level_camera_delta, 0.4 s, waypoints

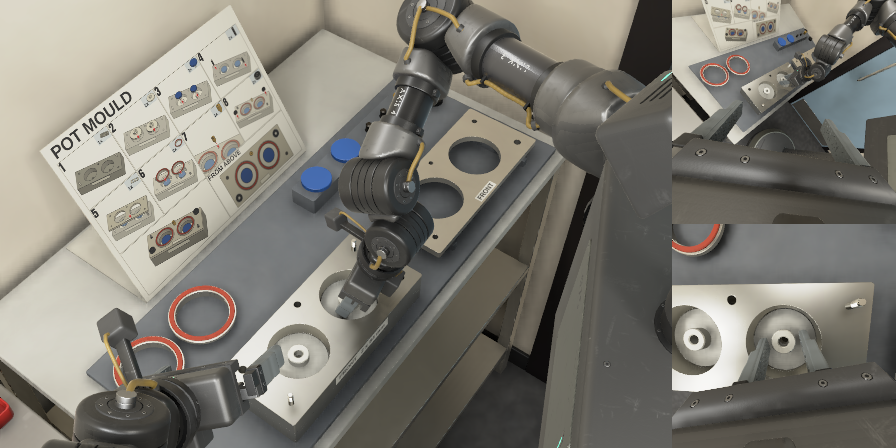R 7 1120 763, -31 94 14, 41 0 91, 42. L -128 767 438, 23 66 72, 95 -32 0, 110. Base. Camera 2001, -1 78 63, 100 1 0

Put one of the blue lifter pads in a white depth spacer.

R501448520500510500508 L500500500 B500500500
